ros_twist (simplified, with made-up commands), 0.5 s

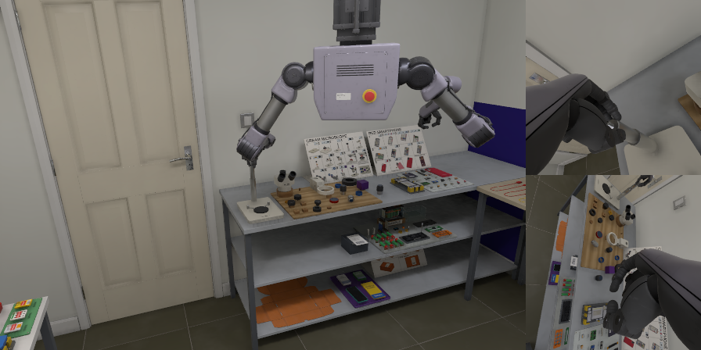R 458 -353 1213, 34 -25 -91, 11 97 -22, 4, tips 15 33 108, 22 60 109, 5 44 74, -11 40 66, -27 38 59. L 423 526 1012, -1 1 -100, -77 -64 1, 15, tips 16 -31 124, 22 -59 124, 5 -63 125, -11 -40 60, -27 -38 55. Base. Camera -1480 -13 1639, 92 23 -33, 23 -97 -5

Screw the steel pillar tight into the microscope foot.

right_twist: {linear: {x: 0.000, y: 0.000, z: 0.000}, angular: {x: 0.00, y: 0.00, z: 0.00}}
right_gripper: {position: 0.004}
right_thumb: {thumb_x: 0.000, thumb_y: 0.000, thumb_z: 0.000}
right_index: {index_x: 0.000, index_y: 0.000, index_z: 0.000}
right_middle: {middle_x: 0.000, middle_y: 0.000, middle_z: 0.000}
right_ring: {ring_x: 0.000, ring_y: 0.000, ring_z: 0.000}
right_little: {little_x: 0.000, little_y: 0.000, little_z: 0.000}
left_twist: {linear: {x: -0.008, y: -0.003, z: -0.001}, angular: {x: 0.01, y: 0.01, z: -1.79}}
left_gripper: {position: 0.000}
left_thumb: {thumb_x: -0.003, thumb_y: 0.014, thumb_z: 0.006}
left_index: {index_x: 0.002, index_y: -0.007, index_z: 0.004}
left_middle: {middle_x: 0.000, middle_y: -0.008, middle_z: 0.003}
left_ring: {ring_x: 0.000, ring_y: -0.002, ring_z: -0.003}
left_little: {little_x: 0.000, little_y: -0.002, little_z: -0.005}
cmd_vel: {linear: {x: 0.000, y: 0.000}, angular: {z: 0.000}}
